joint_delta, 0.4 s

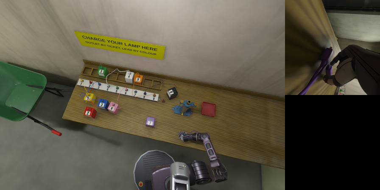R joints -19 39 1 91 102 -67 -161, 322 -230 11, 67 37 -64, -48 88 0, 16, tips 12 19 104, 13 60 105, 6 36 62, -9 34 55, -18 33 50. Torso joints 813. Base. Camera 176 104 1387, 37 -4 -93, -14 -99 -1

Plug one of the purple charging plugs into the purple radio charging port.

R500500500501500500501492t500506500i500492500m500500500r500500500l500500500 B500500500
